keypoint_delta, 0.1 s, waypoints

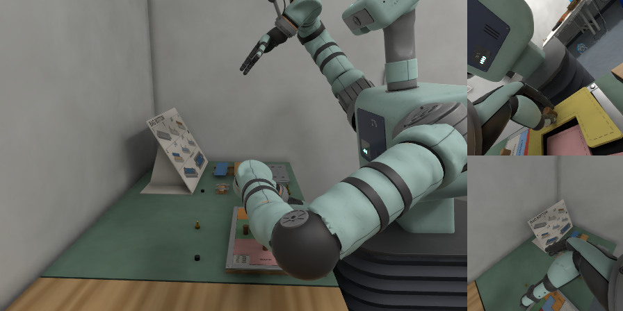R 46 -18 912, -55 70 -47, -33 33 88, 81, tips 13 -10 103, 18 89 104, 3 90 105. L 171 384 709, 21 97 10, -94 23 -24, 6, tips 12 -28 104, 20 -47 106, 5 -47 105. Base. Camera 433, 0 25 97, 100 0 0

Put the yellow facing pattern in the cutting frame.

R500500501500500499500500499 L503505504499500494488504490t502489497i498508497m500503498 B500500500
